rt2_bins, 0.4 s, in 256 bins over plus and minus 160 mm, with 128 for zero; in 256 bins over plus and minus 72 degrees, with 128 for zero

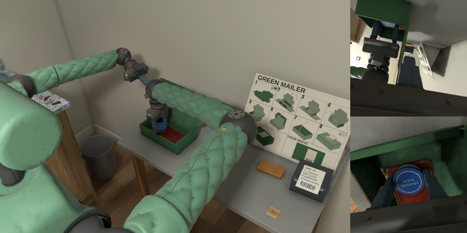R 762 271 39, 0 0 -100, 100 -5 0, 55. L 861 408 163, -10 -88 -47, 99 -11 0, 0. Base. Camera -44 -540 1007, 58 52 -63, 62 -78 -7

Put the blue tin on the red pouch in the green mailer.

0 128 128 122 128 128 128 93 128 128 128 128 128 128 255 128 128 128
